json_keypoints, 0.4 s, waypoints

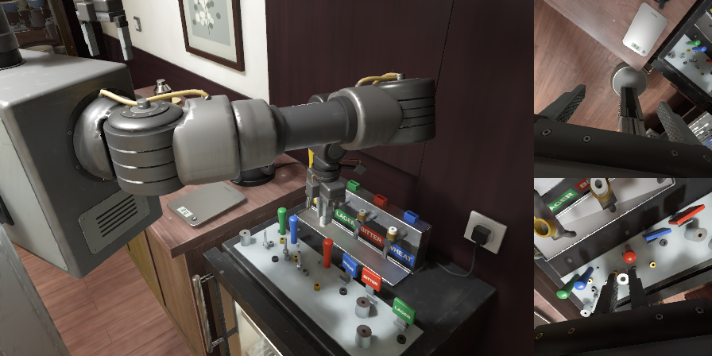R 493 -334 170, 0 0 -100, -62 -79 0, 17. L 384 186 560, 0 0 -100, 0 -100 0, 110. Base. Camera -229 -616 766, 72 45 -53, 50 -86 -4
{"right": {"points": [493.3, -334.4, 289.6, 504.9, -319.7, 169.6, 482.1, -348.8, 169.6]}, "left": {"points": [383.7, 186.4, 680.3, 383.7, 121.4, 560.2, 383.6, 251.4, 560.3]}, "base": [0.0, 0.0, 0.000]}

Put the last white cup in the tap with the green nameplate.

{"right": {"points": [591.0, -320.5, 310.0, 601.6, -307.1, 189.9, 580.4, -334.1, 190.0]}, "left": {"points": [384.1, 186.9, 680.4, 384.1, 121.9, 560.4, 384.0, 251.9, 560.4]}}
